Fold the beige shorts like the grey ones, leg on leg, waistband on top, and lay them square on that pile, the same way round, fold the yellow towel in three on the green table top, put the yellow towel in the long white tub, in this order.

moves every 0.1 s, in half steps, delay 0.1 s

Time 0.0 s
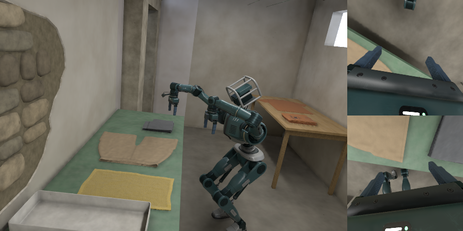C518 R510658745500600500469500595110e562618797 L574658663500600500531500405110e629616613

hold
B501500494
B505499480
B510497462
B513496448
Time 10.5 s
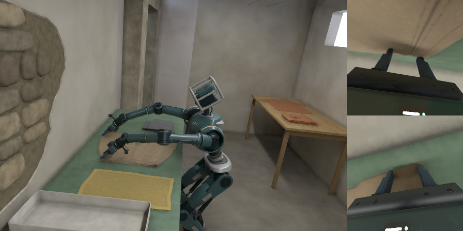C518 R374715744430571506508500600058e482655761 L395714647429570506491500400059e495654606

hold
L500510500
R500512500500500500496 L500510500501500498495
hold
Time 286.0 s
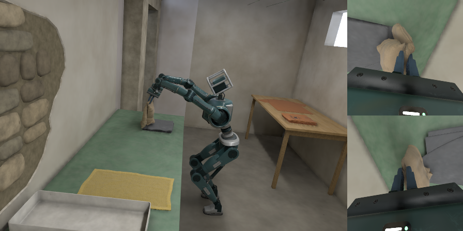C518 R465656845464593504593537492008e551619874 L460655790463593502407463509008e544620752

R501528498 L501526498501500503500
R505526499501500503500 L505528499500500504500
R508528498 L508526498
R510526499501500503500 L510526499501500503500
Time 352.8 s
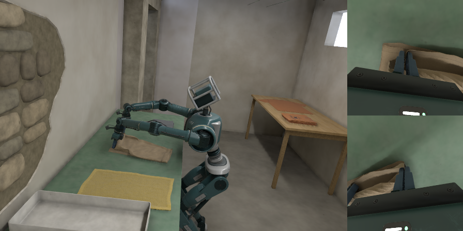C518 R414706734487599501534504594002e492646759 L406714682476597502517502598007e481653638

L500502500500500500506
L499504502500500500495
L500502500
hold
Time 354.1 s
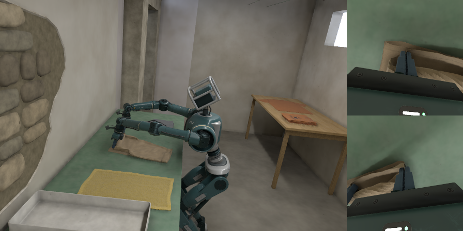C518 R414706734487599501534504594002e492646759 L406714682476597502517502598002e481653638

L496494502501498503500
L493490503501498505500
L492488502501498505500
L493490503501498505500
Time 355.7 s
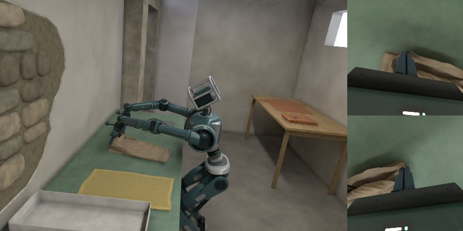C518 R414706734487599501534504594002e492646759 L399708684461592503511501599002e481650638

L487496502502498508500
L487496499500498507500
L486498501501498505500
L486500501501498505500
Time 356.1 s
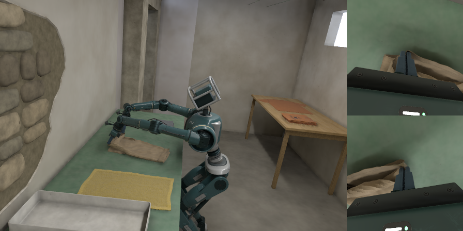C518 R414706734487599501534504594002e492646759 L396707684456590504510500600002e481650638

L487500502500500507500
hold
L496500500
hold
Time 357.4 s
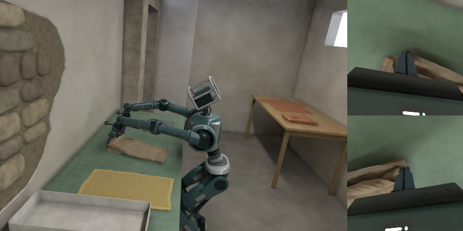C518 R414706734487599501534504594002e492646759 L394707684453588504510500600002e481651639

L505512499
L504512500499500497500
L504512500
L504510500499500497500
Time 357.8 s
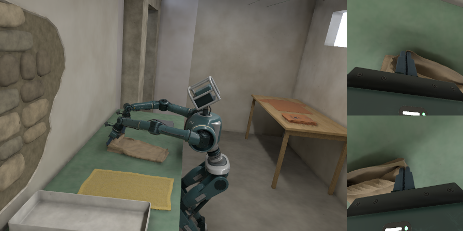C518 R414706734487599501534504594002e492646759 L395710684454589504509500600002e481651638

L504510498
L505510499499500497510
L505510499499500497507
L505508499500500496510
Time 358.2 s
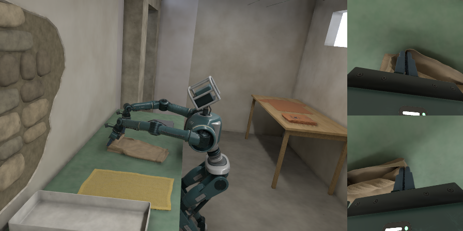C518 R414706734487599501534504594002e492646759 L396712684456590504509500600008e481652638

L505506499
L503506499499498497516
L503504499
L504504500499500497507
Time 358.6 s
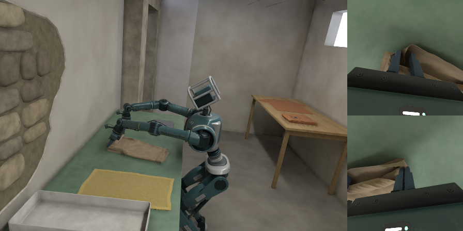C518 R414706734487599501534504594002e492646759 L397713683458591503508500600027e481653638

L504500498500500496500
L505502499500500496500
L508502498500500496500
L511500497500500496500
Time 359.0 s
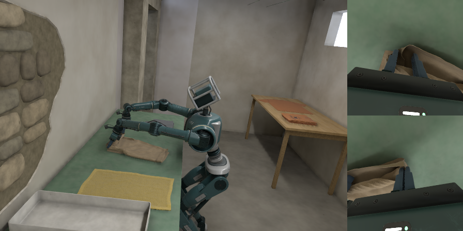C518 R414706734487599501534504594002e492646759 L398714683461592503508500600034e481654639

L511500497499500495500
L512500500499500495500
L513502501500500493500
L513500498
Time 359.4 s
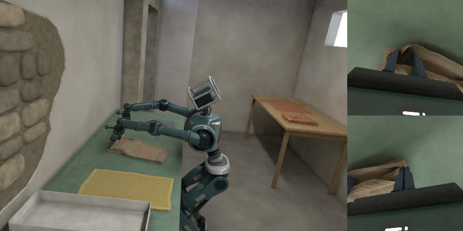C518 R414706734487599501534504594002e492646759 L400714683464593503508500600034e481653638

L514502497500500496500e499488490
L514500497500500496500e498488492
L513500498500500496500e500490493
L513500498499500497500
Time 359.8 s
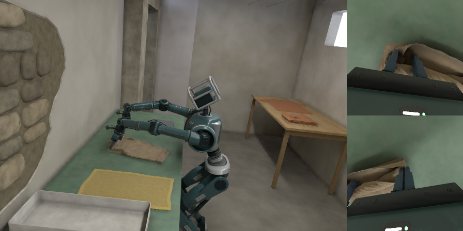C518 R414706734487599501534504594002e492646759 L403714683467594503508500600034e480651636

L513500498499500497500
L513500498500500496500
L512500500500500496500
L512500500499500497500
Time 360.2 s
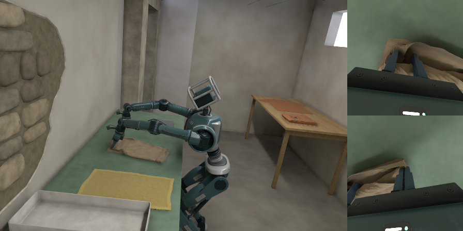C518 R414706734487599501534504594002e492646759 L406714682470595503508500600034e480649634

L513500498499500497500
L513500498499500497500
L513502498499500497500
L513502498499500497500
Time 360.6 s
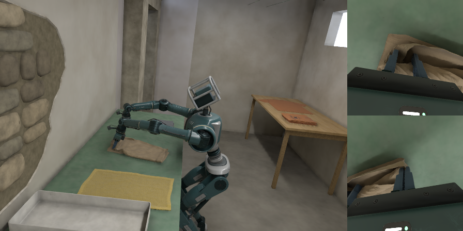C518 R414706734487599501534504594002e492646759 L408714682472596503508500600034e480648632

L513500498500500496500
L513500498
hold
hold
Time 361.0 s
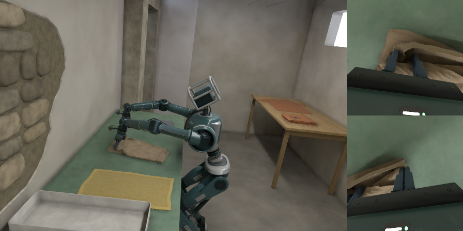C518 R414706734487599501534504594002e492646759 L411714682474596503508500600034e480647631

hold
hold
hold
hold
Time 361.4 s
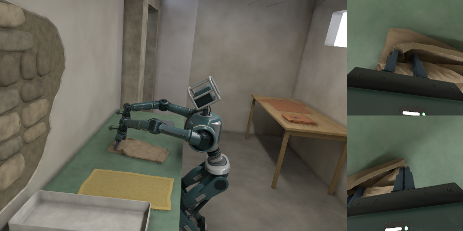C518 R414706734487599501534504594002e492646759 L411714682474596502508500600034e480646630

hold
hold
hold
hold
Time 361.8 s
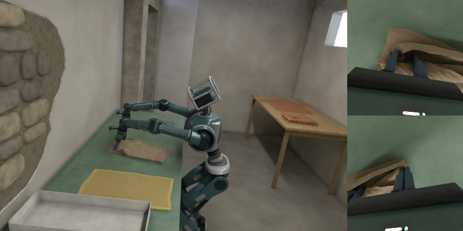C518 R414706734487599501534504594002e492646759 L411714682474597502508500600034e480646630

L500500500500500500495
L500500500500500500490
L501500498
L501500498498500499493
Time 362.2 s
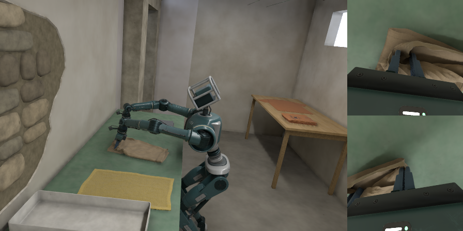C518 R414706734487599501534504594002e492646759 L411714682474597502508500600024e480647630

hold
L500502500500500500495
L501502498
L501500498500500500496
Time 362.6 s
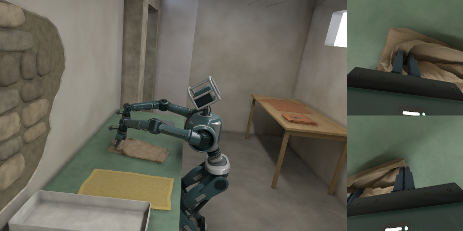C518 R414706734487599501534504594002e492646759 L411714681474597502508500600012e480647630

L501500498
hold
L501502498
hold
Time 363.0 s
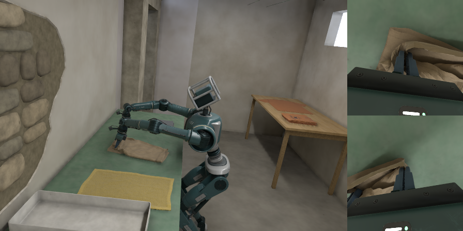C518 R414706734487599501534504594002e492646759 L412714681474597502508500600008e480646630

hold
hold
hold
hold
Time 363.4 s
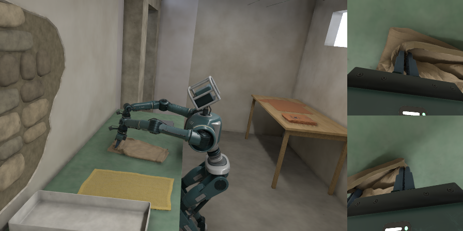C518 R414706734487599501534504594002e492646759 L412714681474597502508500600008e480646630

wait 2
L497500498
L492496498
L492494498502498501500
L491492499501498503495
L489492498501498503500
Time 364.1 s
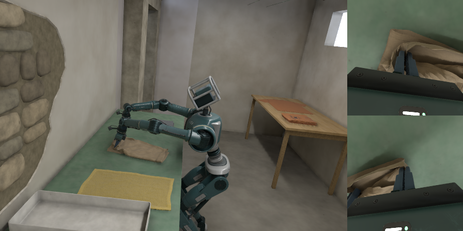C518 R414706734487599501534504594002e492646759 L411714681474597502508500600007e480647630

L489492498501498503500
L490494497501496503500
L489492498502496504500
L489492498
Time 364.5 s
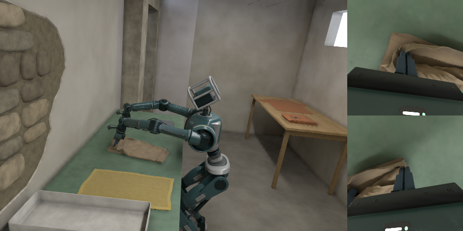C518 R414706734487599501534504594002e492646759 L408712680472596502506499600002e480646631

L489492498501498503500
L489496498501498503500
L490496497501496503500
L490494497
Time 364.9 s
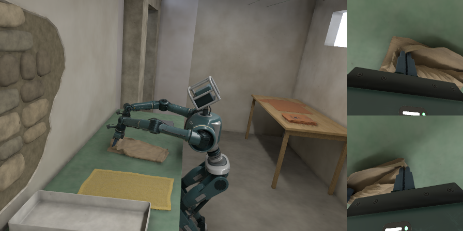C518 R414706734487599501534504594002e492646759 L406711680470595503504499600002e480647631

L489492498502496504500
L488494497502496504500
L488496497502496504500
L489496498502496504500
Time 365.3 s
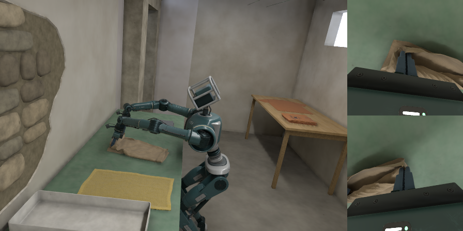C518 R414706734487599501534504594002e492646759 L404709679468595503501497600002e480647632

L489496498502496504500
L488494497502496504500
L488496497502494504500
L488496497502494504500
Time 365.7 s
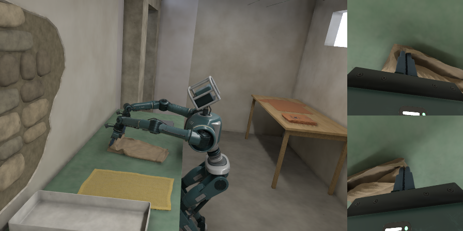C518 R414706734487599501534504594002e492646759 L401708679466594504499495600002e480647632

L489496498502496504500
L489496498501496505500
L488496497501494505500
L488496497502494504500
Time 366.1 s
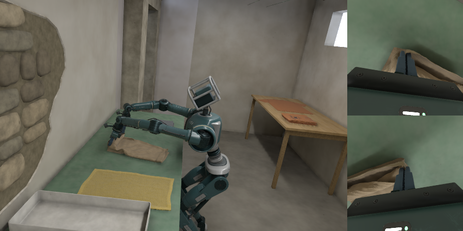C518 R414706734487599501534504594002e492646759 L399708678462593504495494600002e480647633

L488496497502494504500
L488498497504494505500
L486498496503494507500
L486498496501494505500
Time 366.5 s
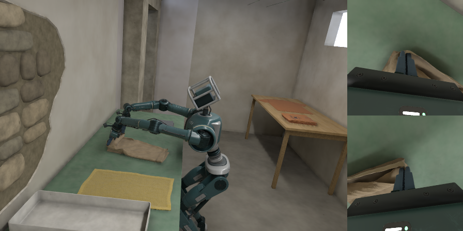C518 R414706734487599501534504594002e492646759 L396707678459591504491491599002e480648633

L488498497502494504500
L488498497504494505500
L489498496
L493500496501496503500
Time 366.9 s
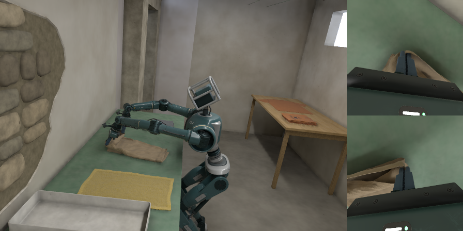C518 R414706734487599501534504594002e492646759 L394707678456590505487489599002e480649634

hold
R500500500500500500500 L501500498500500500500
L501498498
hold
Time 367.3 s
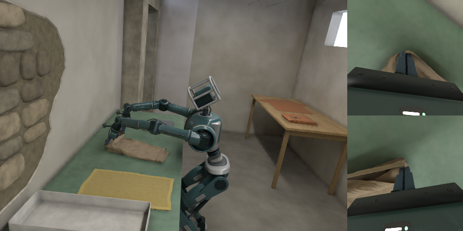C518 R414706734486599501534504594002e492646759 L393707678456589505487488598002e480649634

hold
hold
hold
R491512504501502505500 L500508496500496500500
R480524507501504510500 L500518496502492501500
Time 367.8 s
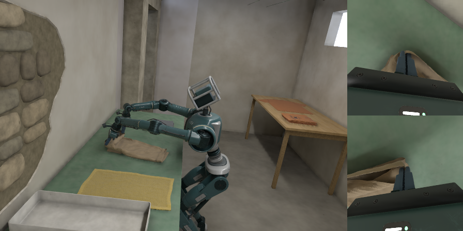C518 R414706734486599501534504594002e492646759 L393707678456589505487488598002e480649634

R475528506500504512500 L500522496502492501500
R476524504500504512500 L499518495502492501500
R483520506502506513500 L500514496502492501500
R485516505500506512510 L500512496502492501510
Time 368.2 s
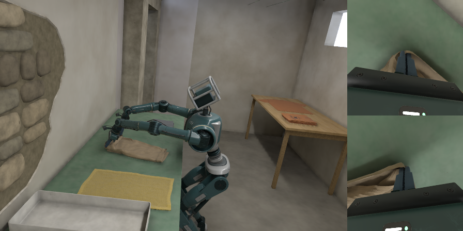C518 R409711734478598502536507593002e492649759 L394711677455589504481486597002e480650633

R490512505501504510506 L500510496502494501506
R495508501501502505508 L498506499502496501506
R497504501501500503500 L500504500
R497502501499500502512 L500502500502500501511
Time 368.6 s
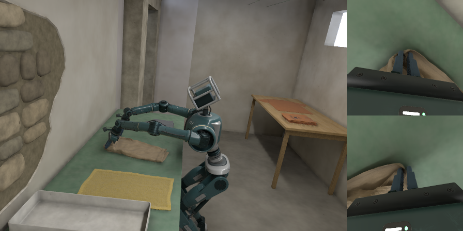C518 R408713735472596503538508592014e492650760 L393712677454589503478485596015e480651633

R497502501499500502500 L498502499
R497502501501500503504 L497502501499500502504
R496502500501500503500 L497502501500500504500
R493502500500500504500 L496502500
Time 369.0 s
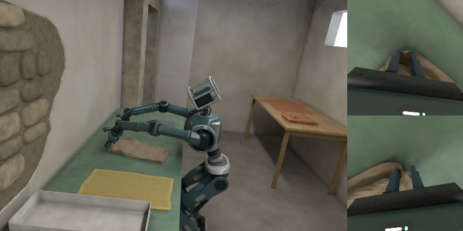C518 R407714736471596503538509592026e492650760 L393713677453588503478485596026e480651633

R487502502500500507500 L488500500500500507500
R482502503501500510500 L484502504499502509500
R476502504501500510500 L480502502499502509500
R475502503501500510500 L477502500502500508500
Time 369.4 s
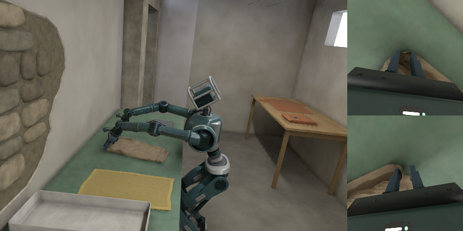C518 R404714736465594503537510592026e492650761 L390713677448586504479483596026e480651633

R477502503501500510500 L477500500502500508500
R480500502501500510500 L478500501501500510500
R486498501501500510500 L486500501500500507500
R491496499499502509500 L493498500501498505500
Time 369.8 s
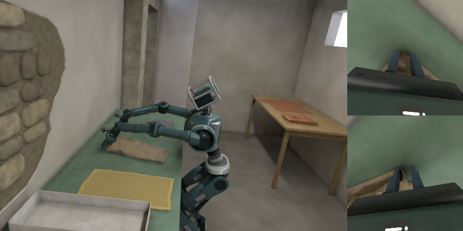C518 R399714737459591504537512592026e492652759 L386713677443582505480481596026e480654635

R497486501 L497488498502496504500
R499474502497504501500 L499476497503494502500
R503464499497506501500 L500466496504494500500
R504458500497506501500 L503460495504494500500
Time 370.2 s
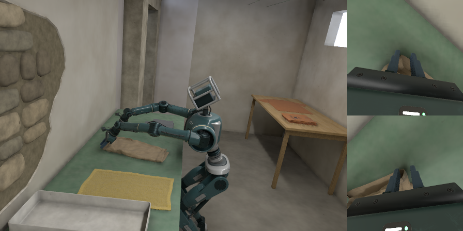C518 R399711737456590504539515591026e492650760 L385710677441581504478479595026e480653635

R504454500498506499500 L502458492504494500500
R504456500497506498500 L502460492505494499500
R505462499496510495500 L505464491506490494500
R509466501495516492500 L509466489506486490500
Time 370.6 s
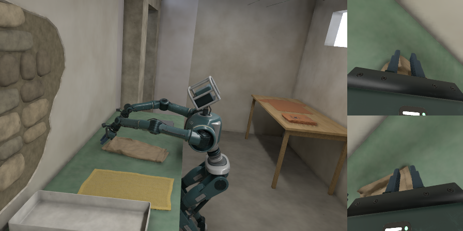C518 R400701737457590504543516589026e493646761 L386701675442581505473475593026e480647632

R514468499493518491500 L512468484505484487500
R518468501493518491500 L516470481505484487500
R523470504493518489500 L521470477507484488500
R526470504495518490500 L524470472507484488500
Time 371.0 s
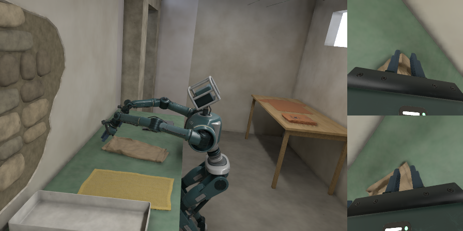C518 R403694737464593505555517582026e494642760 L389694672449586502460474588026e481644632

R530470504495518490500 L528470468507484488500
R535470504495518490500 L531470467507484488500
R538470507493520489500 L535472465505484487500
R541472506493520489500 L538472460507484485500
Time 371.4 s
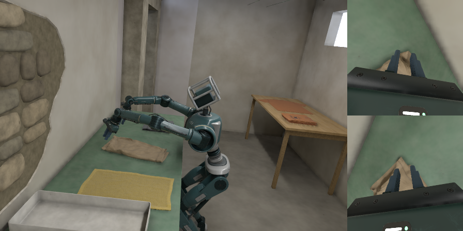C518 R410688738471596505567516572026e495638761 L395688665456590501448474581026e482637624

R543472507493518491500 L542472457508484486500
R547472507493518491500 L544472454507484488500
R551474508495518490500e521472527 L547474453505484487500
R551476508495518490500 L549474450505484487500
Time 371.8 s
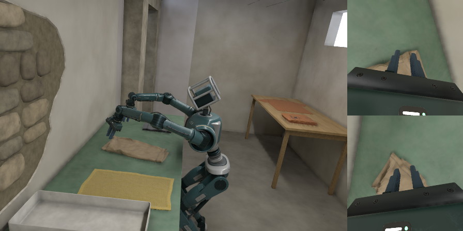C518 R419682739478598504578515561026e499633767 L404682655465594501436476573026e484631613

R553476509493518489500 L551474446505484487500
R552478510495516490500 L550476448507486488500
R534486506497510493500 L533486468505492491500
L512496488
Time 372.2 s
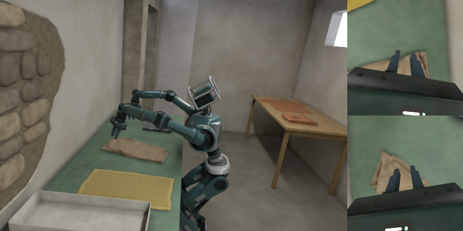C518 R430677741486599502586511550026e504629773 L414677644473596502427478565026e489626601

R500500500
hold
hold
hold
R498500499
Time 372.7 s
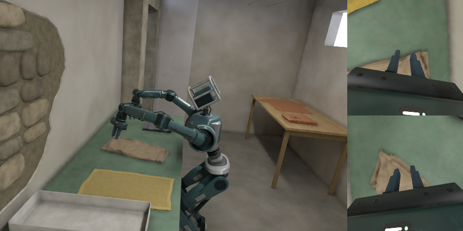C518 R431677741486599502586511550026e505628774 L414676644474597502426479564026e490625599

R497500498
hold
hold
hold
L499506529498508499504
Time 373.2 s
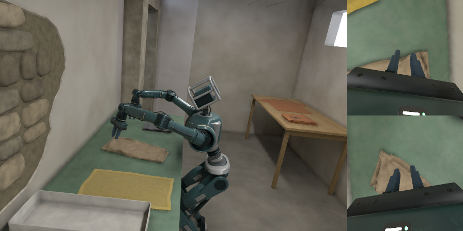C518 R430677741486599502586511550026e505628773 L414677644474597502426479564026e490625599

L496514558496518500508e483502548
L496520570494522499500
L494520564494522499504
L495522560496522500500
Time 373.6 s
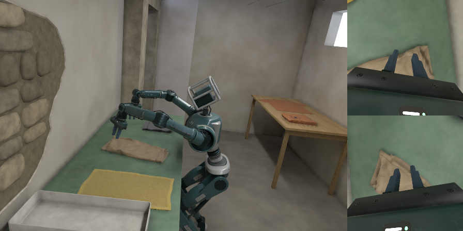C518 R430677741486599502586511550026e505628773 L414679654475597502433481572034e488626607

L495522560496520500504
L495524555496520500500
L495524551496522500504
L494528545496522500500
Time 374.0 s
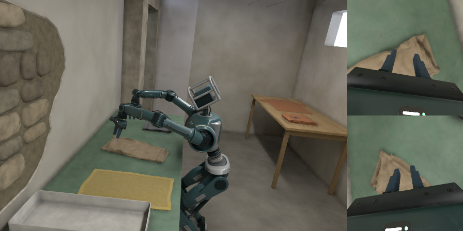C518 R430677741486599502586511550026e505628773 L413684666476597502445485582042e484630617

L493528543494522499504
L493528538494522499500
L494528534496522500504
L492530528495522501500
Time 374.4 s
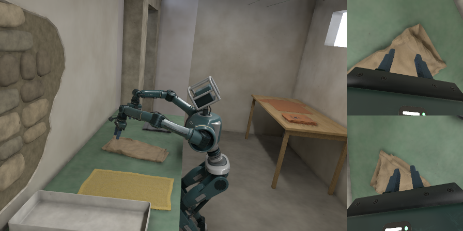C518 R430677741486599502586511550026e505628773 L412690675477597502460489591050e483635627

L495532525496520500500
L493532519496520500500
L492534516495520501500
L493538515496518502500
